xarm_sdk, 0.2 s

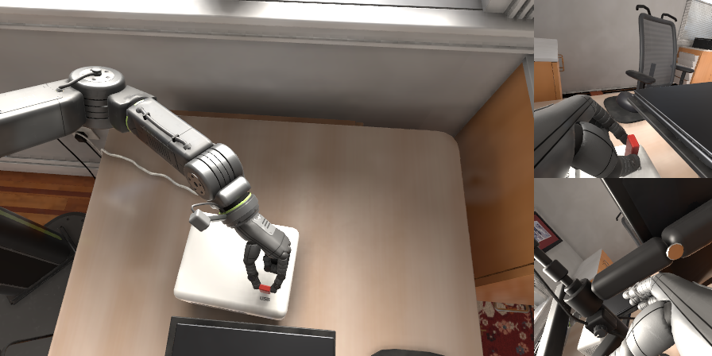R 394 -53 415, -39 87 -29, 92 37 -14, 81, tips 13 -10 103, 18 89 104, 3 90 105, -11 90 102, -24 88 86. L 478 492 146, 51 -54 -67, -77 -63 -9, 7, tips 13 -25 104, 13 -52 106, 6 -37 57, -8 -35 51, -18 -34 46. Camera 545 460 781, -30 22 -93, 64 76 -3
right.set_servo_cartesian([394.1, -52.9, 414.5, -153.3, -71.3, 86.2])
right.set_gripper_position(850)
right.move_thumb(12.5, -10.3, 103.3)
right.move_index(17.8, 89.0, 104.3)
right.move_middle(3.3, 89.6, 105.3)
right.move_ring(-10.6, 89.9, 102.2)
right.move_little(-23.7, 87.8, 85.8)
left.set_servo_cartesian([478.1, 492.4, 145.7, -172.5, -47.8, -56.6])
left.set_gripper_position(69)
left.move_thumb(12.8, -25.3, 104.2)
left.move_index(13.2, -52.0, 106.0)
left.move_middle(5.7, -36.8, 57.1)
left.move_ring(-8.1, -35.1, 50.6)
left.move_little(-17.9, -33.9, 45.9)

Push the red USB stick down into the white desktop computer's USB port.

right.set_servo_cartesian([394.0, -53.1, 414.6, -153.5, -71.4, 86.4])
left.set_servo_cartesian([478.1, 492.7, 139.6, -172.6, -47.9, -56.6])
left.set_gripper_position(0)
left.move_thumb(13.8, -31.2, 102.7)
left.move_index(13.9, -46.1, 104.5)
left.move_middle(5.6, -36.9, 56.4)
left.move_little(-17.4, -33.9, 45.1)
